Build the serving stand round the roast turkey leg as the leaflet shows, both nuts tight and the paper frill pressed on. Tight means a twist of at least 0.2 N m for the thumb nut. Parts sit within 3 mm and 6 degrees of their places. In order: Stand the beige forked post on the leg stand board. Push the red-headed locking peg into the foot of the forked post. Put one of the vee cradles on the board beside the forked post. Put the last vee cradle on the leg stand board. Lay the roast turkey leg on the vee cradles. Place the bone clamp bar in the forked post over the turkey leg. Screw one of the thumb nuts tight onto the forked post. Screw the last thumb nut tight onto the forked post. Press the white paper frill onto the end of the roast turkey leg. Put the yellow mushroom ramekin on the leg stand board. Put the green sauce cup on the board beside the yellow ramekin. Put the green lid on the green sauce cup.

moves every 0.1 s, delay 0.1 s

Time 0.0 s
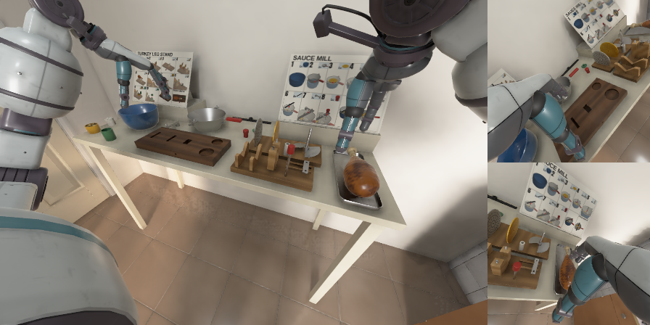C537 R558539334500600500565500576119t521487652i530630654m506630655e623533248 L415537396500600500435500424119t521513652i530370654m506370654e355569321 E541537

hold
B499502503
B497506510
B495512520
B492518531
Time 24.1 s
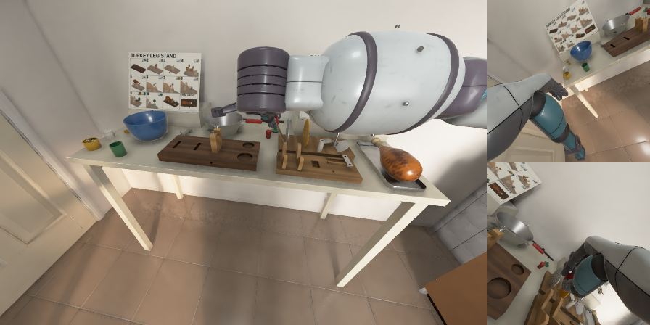C537 R517545370535581547502449586008t522542653i534568655m508574655e613515308 L326537301500600499500499400119t521514652i530370654m506370654e329569205 E500536

R439518495510480479500e454492520
R443522489510480479500e458492516
R447526483509480479500e460492514
R451531476509480479500e461494512
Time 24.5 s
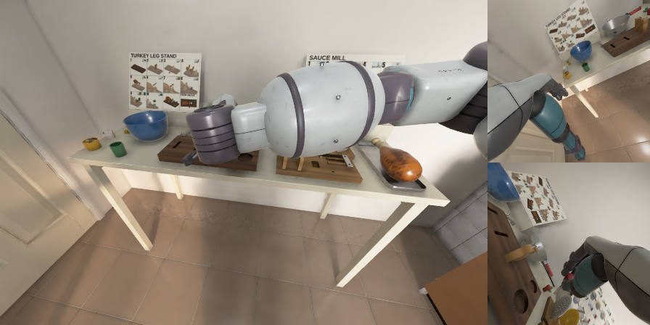C537 R492551369541561568464443574008t522542653i534568655m508574655e594510317 L326537301500600500500500400119t521514652i530370654m506370654e329569206 E500537

R455530469510480480500e461492510
R461540461509480480500e462500510
R466539456509481480500t501517494i498493497m500489495e461498509
R470541453508481480500t501515495i498494497m500490496e464513510 Le500498499
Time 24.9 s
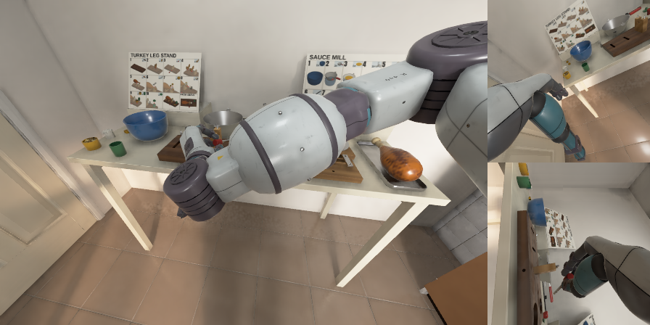C537 R473563358535540585430450552008t522542653i534568655m508574655e577508322 L326537301500600499500499400119t521514652i530370654m506370654e329569206 E500536

R473542451508482480500t500514496i498494498m500491496e477540512
R476544456507484481500t501516495i498493498m500490496e489565512
R480543465507486484500t501518494i498492497m499489495e497572508
R487537478505490489500t501520493i498491496m499488494e503561503
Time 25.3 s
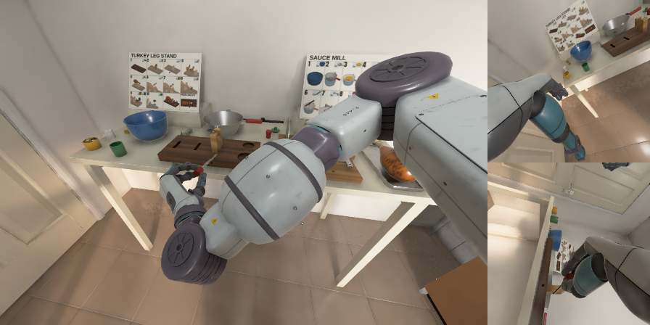C537 R461579339520521596409468527009t522542653i534568655m509574655e566522326 L326537301500600500500500400119t521514652i530370654m506370654e330569205 E500536

R495526492502494495500e509541499
R500514501e513525498
R501509504t501518494i498493497m500489495e511521497
R501504503500500500500t500514496i498495498m500491496e510516498
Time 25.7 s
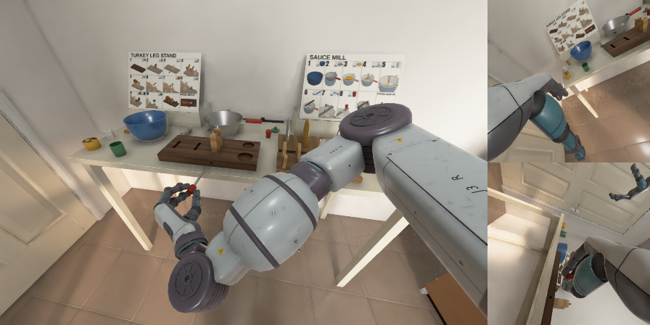C537 R457590334513515598404476516008t522542653i534567654m508574655e568540327 L326537301500600500500500400119t521514652i530370654m506370654e329569205 E500536

R500502502e508515498
R500500500e506512498
hold
hold
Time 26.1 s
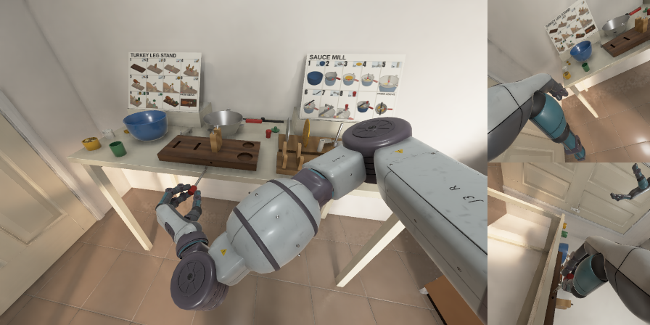C537 R457591334513515598404476517009t522542653i534568654m509574655e571546326 L326537301500600500500500400119t521514652i530370654m506370654e329569205 E500536

hold
R505502505503500498500
R508504509505500497500
R509504511505500497500
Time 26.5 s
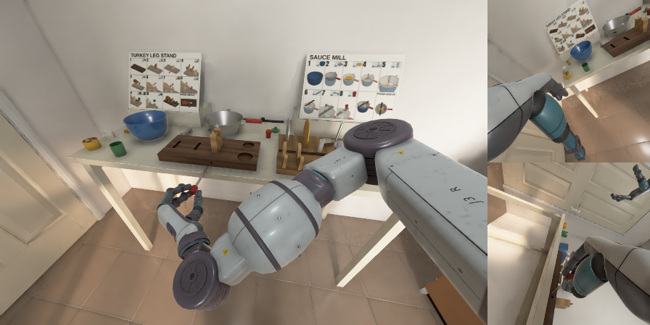C537 R459591336513513598404477516009t522542653i534568654m509574655e572547326 L326537301500600500500500400119t521514652i530370654m506370654e330569205 E500536

R505502509
R503501506501500499500
R501500503
hold
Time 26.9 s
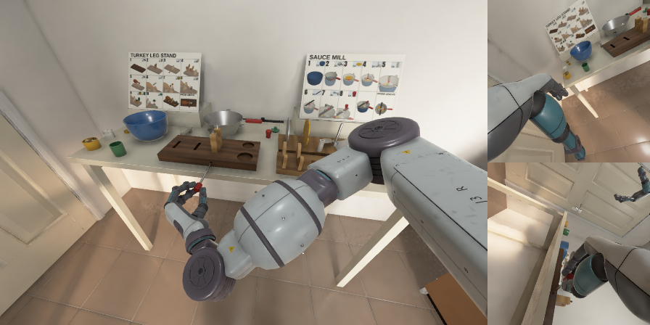C537 R461592339513509599403479515009t522542653i534568654m509574655e575546325 L326537301500600500500500400119t521514652i530370654m506370654e329569205 E500536

R500500501
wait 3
R500500501
R500500503
R501500506e501495500
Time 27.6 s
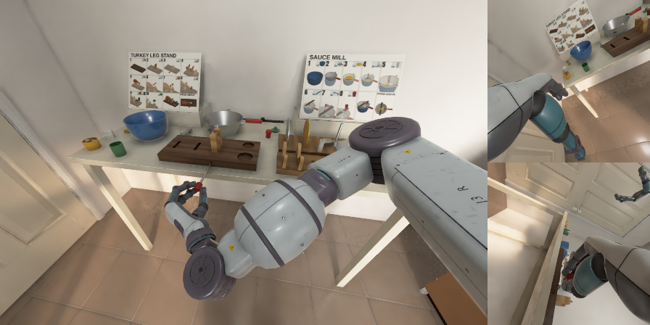C537 R461592339513509599403479515009t522542653i534568654m509574655e575546325 L326537301500600500500500400119t521514652i530370654m506370654e329569205 E500536

R501500507
R501500506
R501500504500499500500
hold
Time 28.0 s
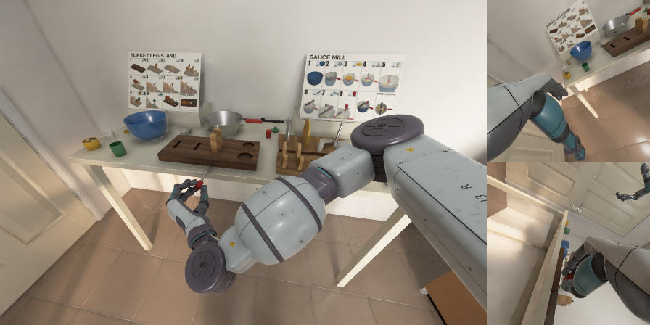C537 R461592342514509599403479515009t522542653i534568654m509574655e576544325 L326537301500600500500500400119t521514652i530370654m506370654e329569205 E500536

R500500501
hold
hold
hold
R502499513
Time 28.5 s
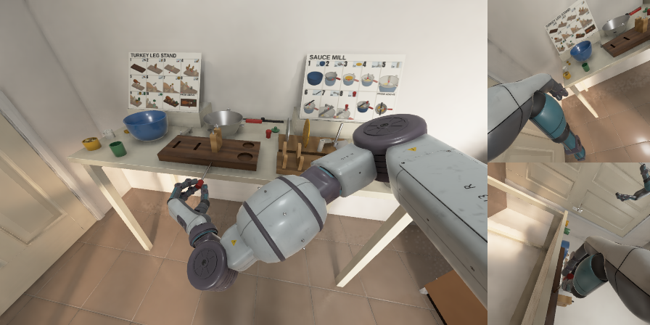C537 R461592342513509599403479514009t522542653i534568654m509574655e577544325 L326537301500600500500500400119t521514652i530370654m506370654e329569205 E500536

R505499525e511493497
R507499534t501515495m499489495e515488497
R507500532t501517495i498493498m499488495e512489497
R505500525t501519493m500487494
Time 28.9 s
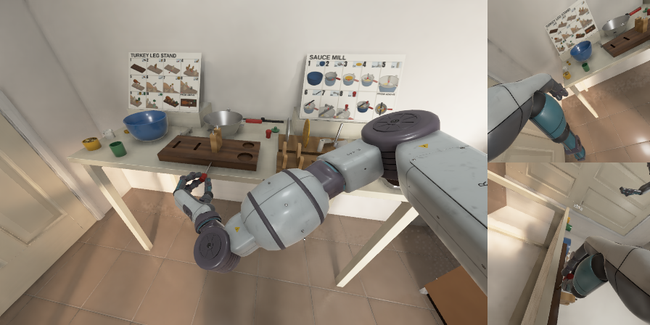C537 R463592352513508599403479515009t522542653i534568654m508574655e580541324 L326537301500600500500500400119t521514652i530370654m506370654e329569205 E500536

R503500515t501515495i499494498m500490496
R501500507t500505499i500498499m500497499
R500500503t500499500i500501500m499500500
Rm500501500
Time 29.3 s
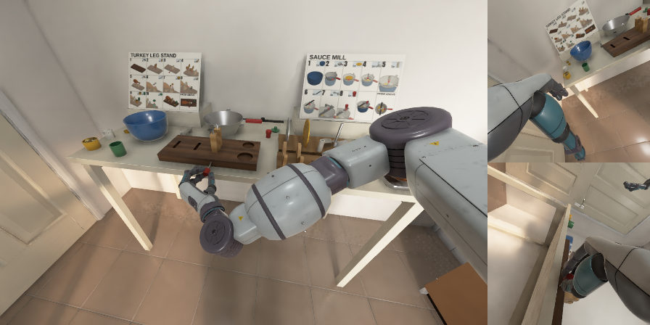C537 R464592358513509599403479514010t522541653i534568654m509574655e583540324 L326537301500600500500500400119t521514652i530370654m506370654e329569205 E500536

Rt500499500i500501500
Ri500501500m500501500
Rt500498500i500503500m500503500
Rt500495499i500508499m500505499
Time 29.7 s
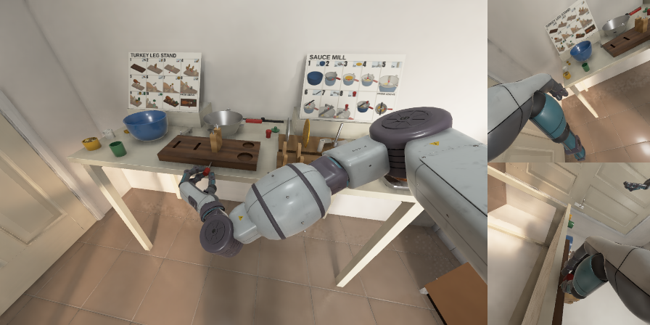C537 R464592358513509599403479514014t522539653i534570655m508576655e583540324 L326537301500600500500500400119t521514652i530370654m506370654e329569205 E500536

Ri500510499m500505499
Rt500498500i500506500m500501500
Rt500501501
R500499500
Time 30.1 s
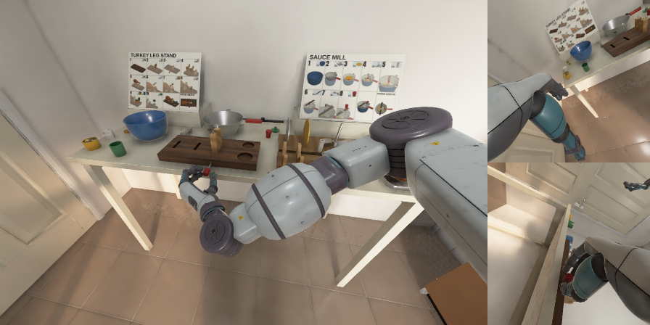C537 R464592358513509599403479514025t522535653i534579654m508581655e583540324 L326537301500600500500500400119t521514652i530370654m506370654e329569205 E500536

R501498500m501499500
R501497500
R501497500
hold
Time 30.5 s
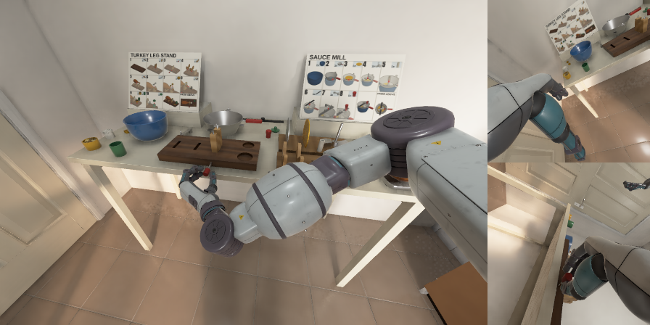C537 R464591358513509599403479514022t522537654i534579654m509579655e584539324 L326537301500600500500500400119t521514652i530370654m506370654e329569205 E500536

R500499500
Rt499503500m500498500
Rt499506500i500496501m500494500
Rt500506500
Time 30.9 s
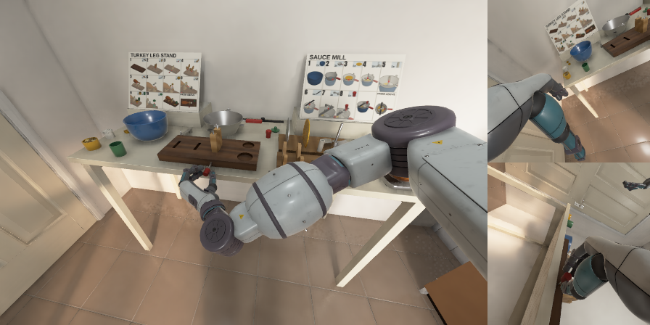C537 R464590358513509599403479514020t521538654i534579654m509578655e584539324 L326537301500600500500500400119t521514652i530370654m506370654e329569205 E500536

Rt500506500i500495500m500494500
Rt500501499i499498499m500494499
Rm500494500
Rt501504499i499497499m500499500
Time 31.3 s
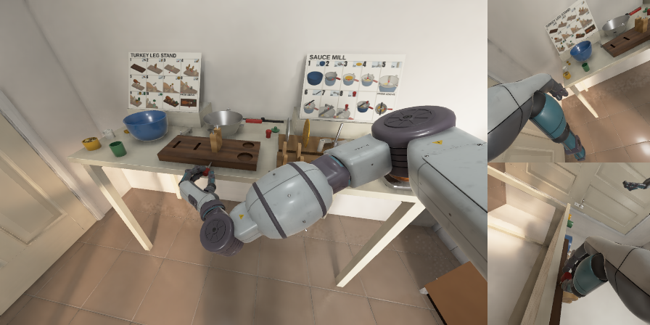C537 R464590358513509599403479514013t521541654i534576655m509570655e584539324 L326537301500600500500500400119t521514652i530370654m506370654e329569205 E500536

Rt502513497i499493499m499498499
R501500502t502519495i499491498m499496497
R502500510t502518495i499490497m499495497e502497499
R504500519i498489496e504493499
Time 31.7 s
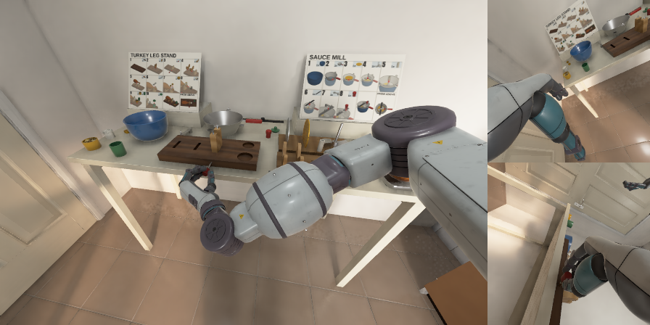C537 R464590358513509599403479514009t520544653i534576656m509569654e584539324 L326537301500600500500500400119t521514652i530370654m506370654e329569205 E500536

R505500525t503516495i498488496m500496498e506494498
R505500524t503516495e506495498
R503499518
R502500510t503513496i498491497m500497499
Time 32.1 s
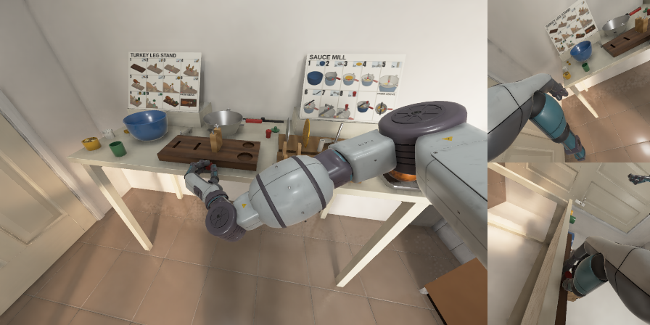C537 R466590367513508599403479514007t520545653i535576655m509568653e586537323 L326537301500600500500500400119t521514652i530370654m506370654e329569205 E500536

Rt501504499i499497499m500499500
R500501502t500499500i500501500m500501500
hold
Rt500499500i500501500m500501500
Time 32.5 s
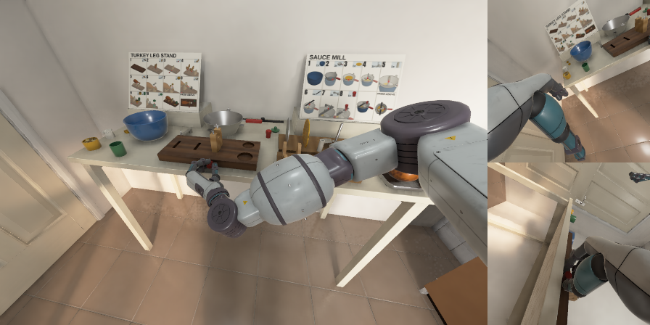C537 R466590369513508599403479514010t519543653i535577655m509568653e587536323 L326537301500600500500500400119t521514652i530370654m506370654e329569205 E500536

Ri500501500m500502500
Rt501498500i500503500m500504501
Rt501493500i499506500m500511501
Rt502491499i499505499m500514501
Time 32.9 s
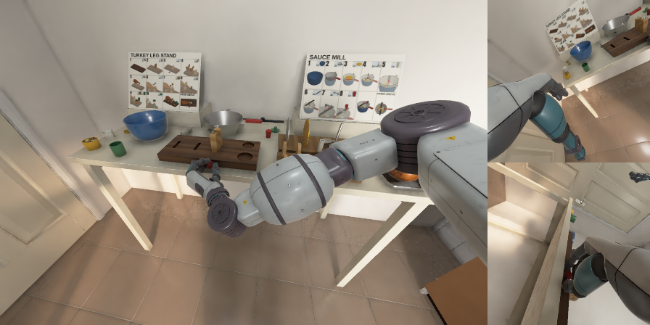C537 R466590369513509599403479514014t519541653i535580655m508571653e587536323 L326537301500600500500500400119t521514652i530370654m506370654e329569205 E500536

Rt501494500i499502499m500511501
Rt501498500i499499500m500503501
hold
Li501500500
Li502500500m502500500
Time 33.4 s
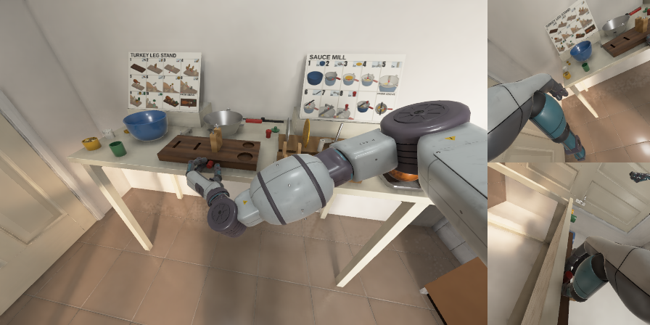C537 R466590369513509599403479514028t521534653i533582655m509582655e587536323 L326537301500600500500500400119t521514652i530370654m506370654e329569205 E500536

Li503500500m503500500
hold
hold
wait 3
R499500494 Lt500497501i501506501m500503500
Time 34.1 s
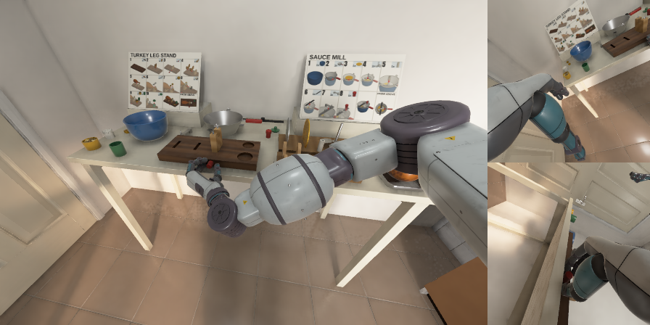C537 R466590369513509599403479514028t521534653i533582655m508582655e587536323 L326537301500600500500500400119t521514652i533371654m509370654e329569205 E500536

R498499486 Lt500494501i501510501m500507500
R496499478e493502502 Lt500491501i500511500m500510500
R495494475498500500500e493497502 Lt500490500i500510500m500510500
R496470481491500500500e504475498 Lt500490500i500509500m500510500
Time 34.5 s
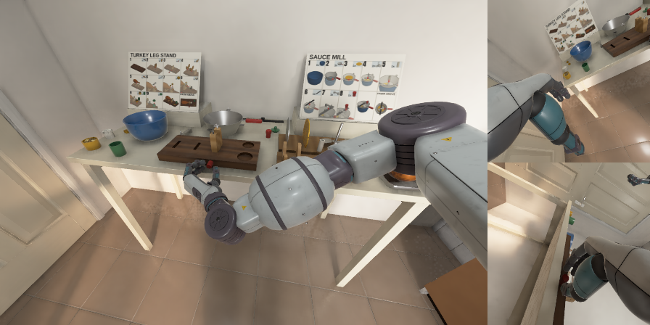C537 R465590363513509599403479514028t521534653i533582655m508582655e586537323 L326537301500600500500500400104t522505653i534383655m509379654e329569205 E500536

R499443490483499501500e518449491 Lt500490500i500510500m500510500
R506425495478498501500e531430482 Lt500490500i500510500m500511500
R515426495475498502500e541428473 Lt500489500i500511500m500511500e500500501
R532435496475498502500e556434461 Lt500489500i500511500m501511500
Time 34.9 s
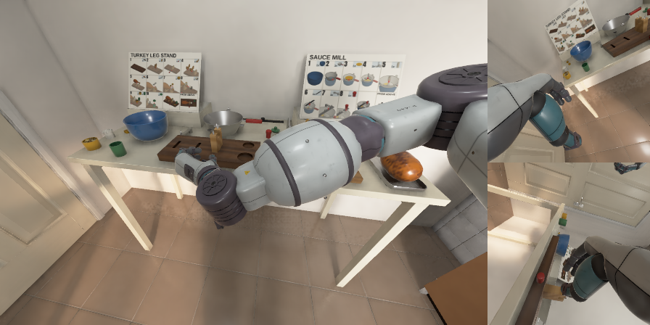C537 R466570358511531594403482517028t521534653i533582655m509582655e591521320 L326537301500600500500500400078t522492653i534396655m509392654e330569205 E500536

R549449496475497502500t500498500i500501500m501501500e568446449 Lt500489500i500511500m501511500
R563464496477497502500t500495500i500505500m501505500e575463441 Lt500490500i500510500m500511500
R570475496480498502500t500492500i500508500m500508500e576486440 Lt500491500i500510500m500510500
R573484497481499502500t500490500i500510500m500510500e573514444 Lt500491500i500510500m500510500
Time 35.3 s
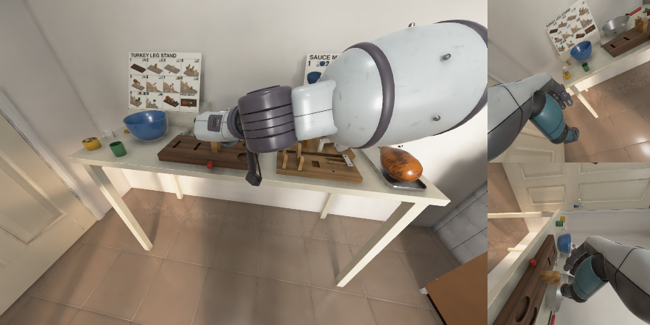C537 R485552356507559580403487519034t521531653i533585655m509585655e616499302 L326537301500600500500500400050t522479653i534410655m509407654e330569205 E500536

R573488499482499501500t500489500i500510500m500510500e567529447 Lt500490500i500505500m500510500
R574492500483499501500t500489500i500510500m500511500e557529447 Lt500490500i500504500m500505500
R574494501484499501500t500489500i500511500m500511500e548523447 Lt500497500m500504500
R574495502484499501500t500489500i500511500m500511500e540527452 Lt500497500
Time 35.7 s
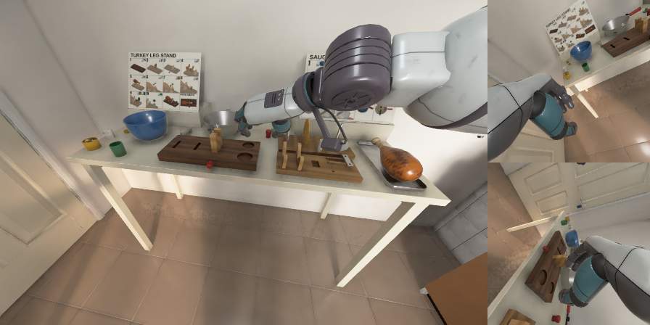C537 R514548354504576565402489519061t521518653i533599655m509599655e642506279 L325537301500600500500500400030t522467653i534418655m509417655e329569205 E500536

R575497503485499500500t500489500i500511500m500510500e533526456 Lt500496499i500503499m500504499
R575501505485499500500t500489500i500510500m500510500e527523460 Lt500499500i500501500m500501500
R575503507486499500500t501489500i500510500m500510500e521517464 Lt500499500i500499500m500499500
R575506508486499500500i500506499e516515470
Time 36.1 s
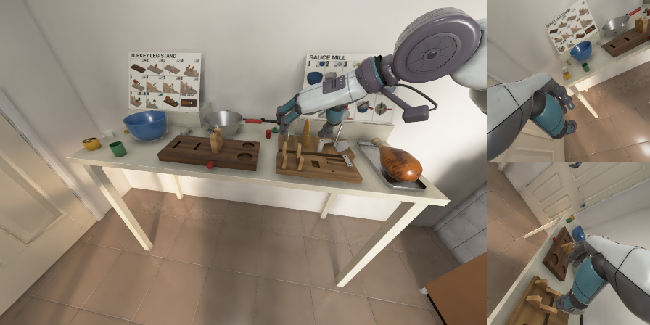C537 R543547354502587549402492518089t521504653i533613655m509613655e657516261 L326537301500600500500500400025t522465653i534420654m509420654e329569205 E500536

R575507509487499499500e512513476 Li500499500
R574510510487500499500e509511481
R574512510487500499500e507510485
R574512511488500499500e504509492
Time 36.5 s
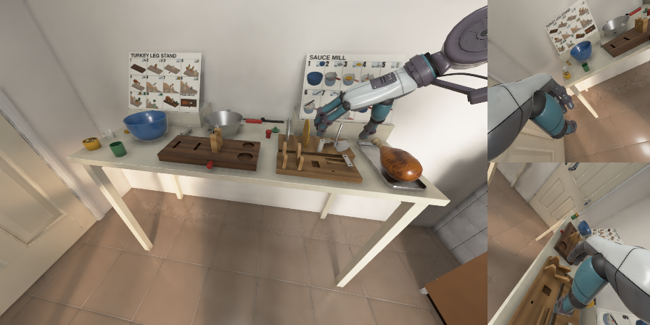C537 R571550356501594534402494518099t522498653i533617654m509618655e663522250 L326537301500600500500500400026t522465653i534419655m509418654e329569205 E500536

R574512511488499499500e502506496
R574513511488499499500e500503501
R574513511488500499500e498500506
R574513510488500498500e497501509
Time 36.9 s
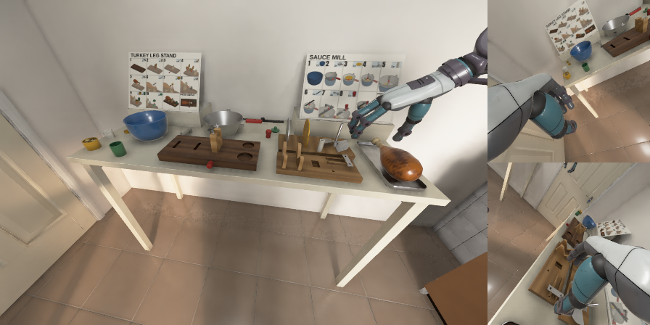C537 R600553360499598519401496516100t522498653i533617654m509618655e664525247 L326537301500600500500500400026t522465653i534419655m509418654e329569205 E500536

R573514510488500498500e494499516
R570517510489499498500e493499518
R561521509490499498500e492499520
R539523505493500498500
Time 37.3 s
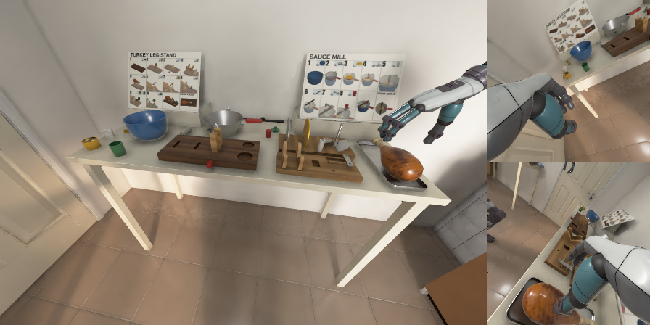C537 R628558363498600505401498515100t522498653i533617654m509618655e662525251 L326537301500600500500500400026t522465653i534419655m509418654e329569205 E500536

R518524502
R505517500
hold
hold
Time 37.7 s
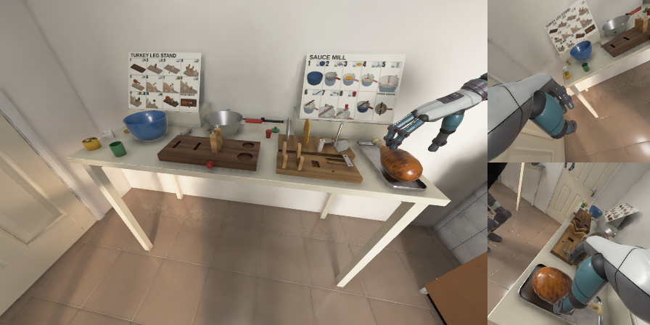C537 R635565364499600500401499516100t522498653i533617654m509618655e661526254 L326537301500600500500500400026t522465653i534419655m509418654e329569205 E500536

R501502500
hold
R500501500
hold
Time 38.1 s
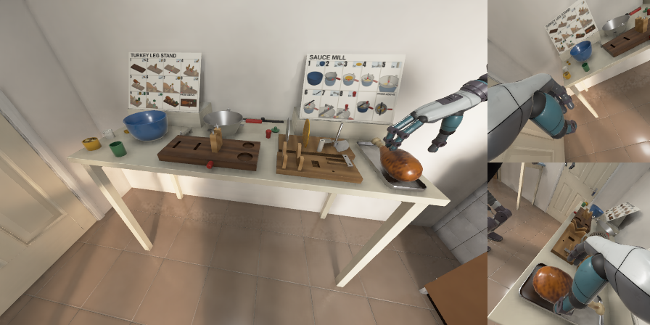C537 R635566364500600500401500516100t522498653i533617654m509618655e661526254 L326537301500600500500500400026t522465653i534419655m509418654e329569205 E500536

hold
L501500501500501500500
L503500502500502500500
L506501503501504501500
L508501504501506501500
L511501505501508501500e501504506
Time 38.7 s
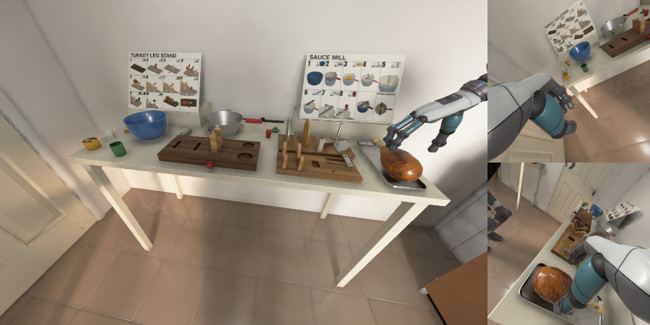C537 R635565364500600500401500516100t522498653i533617654m509618655e661526254 L327537302500600500497500400026t522465653i534419655m509418654e329569206 E500536

L513501506502509501500
L516502508503510501500
L519502509503512501500
L522501509503514501500e501503508
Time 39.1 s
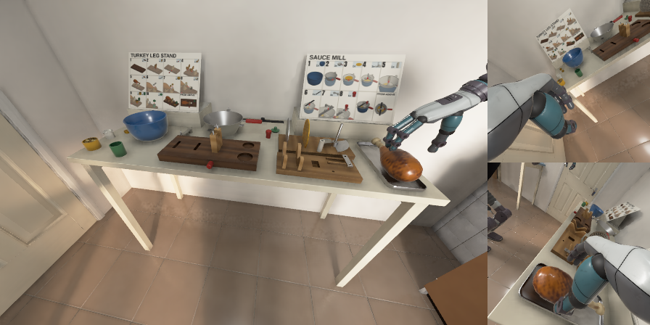C537 R635566364500600500401500516100t522498653i533617654m509618655e661526254 L332538304498600503485502401026t522465653i534419655m509418654e330570207 E500536

L524500510503516502500e501504510
L526500511504517502500e501505511
L529500511505518502500e501504510
L531500511506519501500e502505511
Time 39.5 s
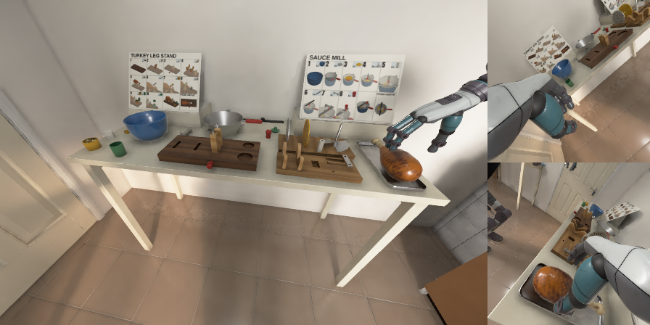C537 R635566364500600500401500516100t522498653i533617654m509618655e661526254 L341538309496600508464506407026t522465653i534419655m509418654e330571211 E500536

L533499511507520501500e502505512
L535499511507521501500e502505513
L536499510507521501500e502504514
L537497510507521501500e502503515
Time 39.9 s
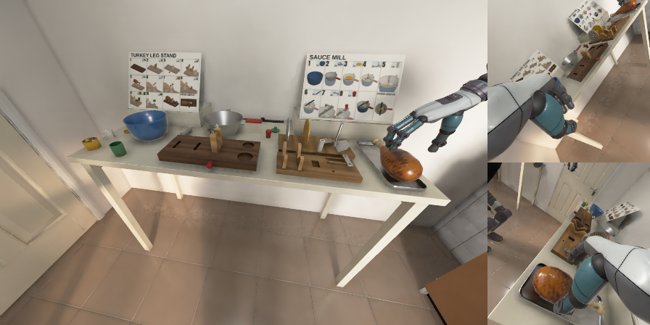C537 R635565364500600500401500516100t522498653i533617654m509618655e661526254 L354537314497598518440512421026t522465653i534419655m509418654e331572215 E500536

L536497510507519500500e503504517
L534496510507517500500e503503517
L530497510506514499500e503503516
L526497511504510498500e503502517
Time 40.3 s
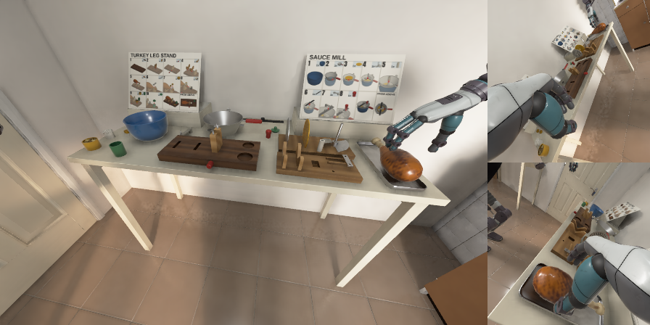C537 R635565364500600500401500516100t522498653i533617654m509618655e661526254 L369536318501596527421518441026t522465653i534419655m509418654e331573222 E500536

L521497513e504502520
L514497515499501497500e504502521
L507498517497496497500e504501521
L500499520495490496500e504500521
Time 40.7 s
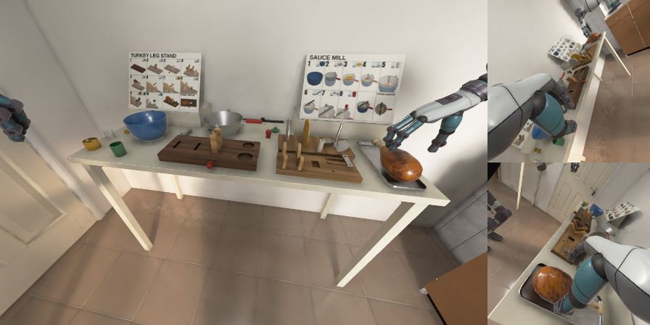C537 R635566364500600500401500516100t522498653i533617654m509618655e661526254 L378535323505595530417521448026t522465653i534419655m509418654e333573229 E500536

L495498522493484496500e504499520
L490498524491479495500e505498522
L487497526491476494500e505496522
L486498528491474494500e506498524
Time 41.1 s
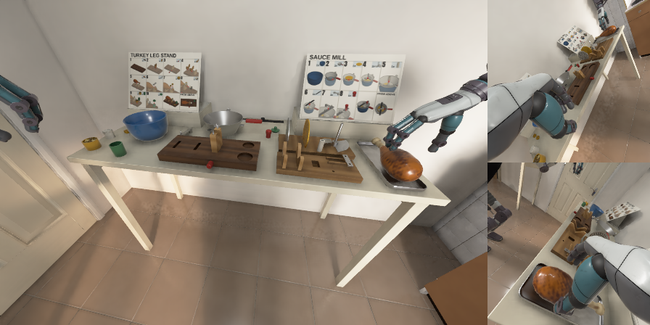C537 R635565364500600500401500516100t522498653i533617654m509618655e661526254 L377534331506598521430519431026t522465653i534419655m509418654e334572237 E500536

L488498530492475494500e507498525
L494499533493477494500e508498526
L504500537495482495500e510498529
L518503540498488496500e514502533
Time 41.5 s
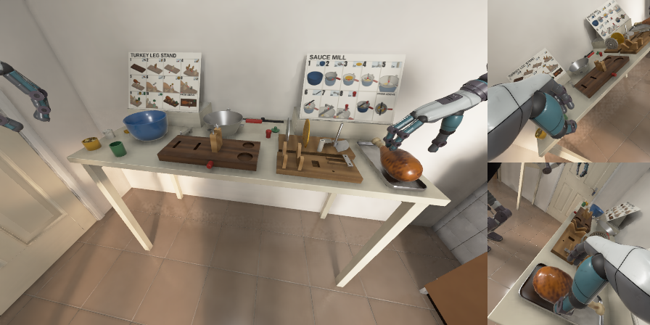C537 R635565364500600500401500516100t522498653i533617654m509618655e661526254 L372533343510599511458514410026t522465653i534419655m509418654e337571247 E500536

L535505544501497498500e518504538
L553506546504505500500e521505541
L570506545507513501500e525504544
L583504543509518502500e529502546
